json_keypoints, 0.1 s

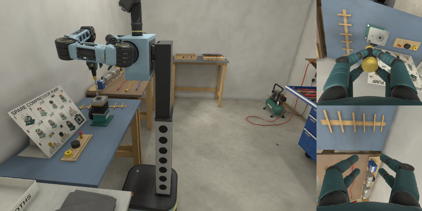R 404 -327 325, 36 -9 -93, 92 19 34, 46, tips 18 -31 131, 19 31 131, -19 31 131, -19 -31 131. L 375 -60 380, 0 0 -100, -23 97 0, 8, tips 19 14 131, 19 -10 130, -19 -12 131, -19 11 130. Base. Camera -204 1111 667, 11 -90 -42, -99 -12 0
{"right": {"points": [360.7, -315.9, 435.9, 373.5, -333.5, 313.3, 434.5, -320.7, 335.8], "thumb": [18.3, -31.0, 131.0], "index": [18.6, 31.4, 131.1], "middle": [-18.6, 30.7, 130.9], "ring": [-18.6, -30.6, 131.1]}, "left": {"points": [375.7, -59.7, 499.8, 372.0, -46.3, 379.8, 378.5, -73.2, 379.8], "thumb": [19.4, 14.0, 130.6], "index": [18.6, -9.8, 130.4], "middle": [-18.6, -11.6, 130.7], "ring": [-18.6, 11.1, 129.9]}, "base": [0.0, 0.0, 0.000]}

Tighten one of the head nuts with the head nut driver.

{"right": {"points": [360.5, -315.8, 436.0, 373.3, -333.4, 313.4, 434.3, -320.6, 335.9], "thumb": [18.3, -31.3, 131.0], "index": [18.6, 31.2, 131.1], "middle": [-18.6, 31.5, 130.9], "ring": [-18.6, -31.5, 131.1]}, "left": {"points": [374.9, -60.3, 494.3, 369.8, -42.7, 374.3, 378.8, -77.7, 374.3], "thumb": [19.4, 19.0, 130.6], "index": [18.6, -14.8, 130.4], "middle": [-18.6, -16.6, 130.7], "ring": [-18.6, 16.1, 129.9]}, "base": [0.1, -0.1, 0.000]}
